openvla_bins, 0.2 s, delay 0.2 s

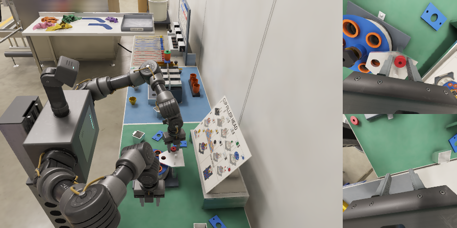R -83 350 909, -3 77 63, 100 1 4, 48. L 11 188 1236, -3 77 64, 94 -19 27, 37. Base. Camera 1869, 3 -77 -64

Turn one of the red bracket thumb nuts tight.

128 128 128 128 128 128 112 128 128 128 130 80 88 1 128 128 128
